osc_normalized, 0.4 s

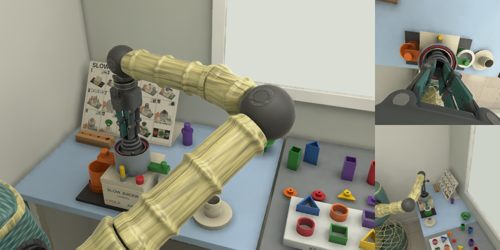R 629 -80 264, 0 0 -100, -18 -98 1, 18. Base. Camera -293 -594 926, 80 28 -53, 32 -95 -1

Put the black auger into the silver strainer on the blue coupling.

[0.002, 0.001, -0.224, 0.000, 0.000, 0.000, 0.83, 0.000, 0.000, 0.000]
